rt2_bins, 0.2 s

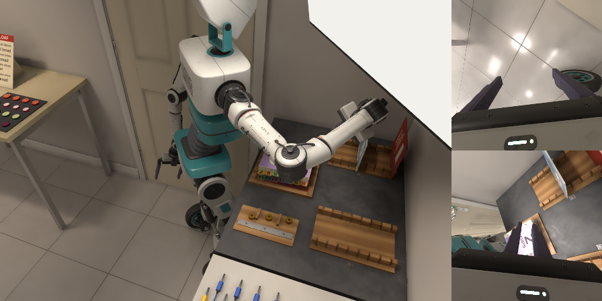R 406 -344 1069, 9 59 -80, 22 -80 -56, 25. L -181 326 393, -34 0 -94, 94 3 -34, 128. Base. Camera -290 -1130 1860, 23 71 -67, 94 -33 -2

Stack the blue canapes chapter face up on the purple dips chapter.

0 150 130 134 106 128 149 206 128 128 128 128 128 128 0 128 128 128
